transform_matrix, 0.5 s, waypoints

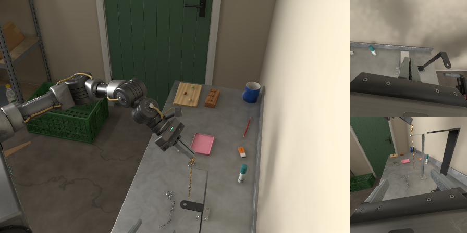R 466 -195 174, 82 56 -12, 57 -81 12, 110. L 665 -86 317, 45 -67 -59, -83 -56 1, 3. Camera 161 -758 1168, 42 65 -64, 85 -53 2
right matrix: 0.031 0.569 0.822 0.466 0.165 -0.814 0.557 -0.195 0.986 0.118 -0.119 0.174; gripper: 0.110
left matrix: 0.337 -0.828 0.447 0.665 -0.481 -0.560 -0.675 -0.086 0.809 0.013 -0.587 0.317; gripper: 0.003

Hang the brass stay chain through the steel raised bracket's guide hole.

right matrix: 0.031 0.569 0.822 0.465 0.165 -0.814 0.557 -0.196 0.986 0.118 -0.119 0.174
left matrix: 0.330 -0.829 0.451 0.665 -0.484 -0.559 -0.673 -0.087 0.810 0.004 -0.586 0.301; gripper: 0.000
